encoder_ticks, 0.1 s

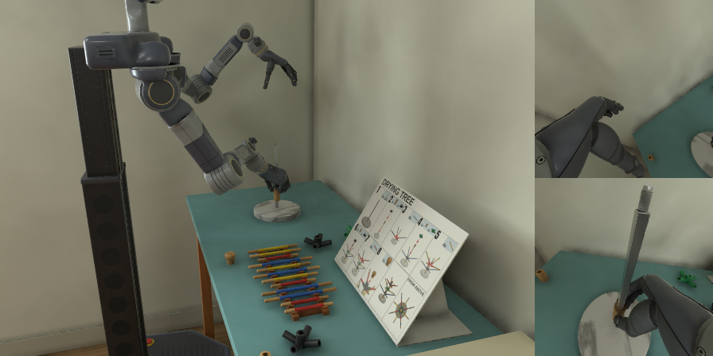R joints -13 34 -66 67 -7 -57 102, 464 184 103, 6 46 -89, 99 -16 -1, 17, tips 15 30 125, 24 62 125, 6 61 125, -10 43 56, -22 42 51. L joints 63 74 -45 95 62 -95 16, 519 364 470, 6 -5 -100, -100 -2 -6, 96, tips 15 12 123, 21 -106 124, 4 -106 125, -13 -107 122, -28 -104 102. Torso joints 689. Base. Camera 158 -1484 718, 15 94 -32, 99 -17 -3
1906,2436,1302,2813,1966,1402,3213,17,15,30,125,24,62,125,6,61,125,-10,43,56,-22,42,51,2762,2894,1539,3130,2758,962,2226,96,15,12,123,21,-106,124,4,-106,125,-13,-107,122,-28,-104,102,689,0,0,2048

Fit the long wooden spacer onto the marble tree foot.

1894,2425,1295,2761,1935,1455,3246,3,17,40,122,23,55,123,6,60,125,-10,43,55,-21,41,52,2762,2893,1539,3131,2757,963,2226,96,15,12,123,21,-106,124,4,-106,125,-13,-107,122,-28,-104,102,690,0,0,2048
